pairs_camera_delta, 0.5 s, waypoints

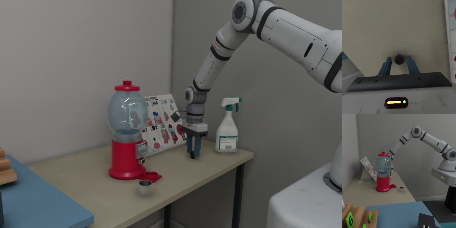R 87 148 1059, -3 98 19, -51 -18 84, 41. Camera 372, 3 -98 -19

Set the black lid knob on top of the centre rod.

position x=+0 y=+6 z=+1 rotation rx=+0.1 ry=+0.1 rz=+0.1 grip=-24
